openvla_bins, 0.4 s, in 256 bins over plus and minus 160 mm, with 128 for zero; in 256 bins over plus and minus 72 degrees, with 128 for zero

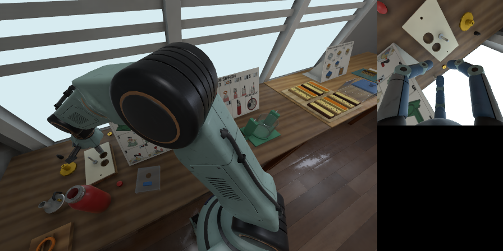R -414 84 550, -39 42 82, -70 -71 3, 34, tips 0 -25 147, 22 13 147, -21 13 146. Base. Head -25 50. Camera 666, 0 -64 -76

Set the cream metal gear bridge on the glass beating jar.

85 153 142 117 143 101 61 128 128 128 128 128 128 128 128 128 128 128 128 128 128
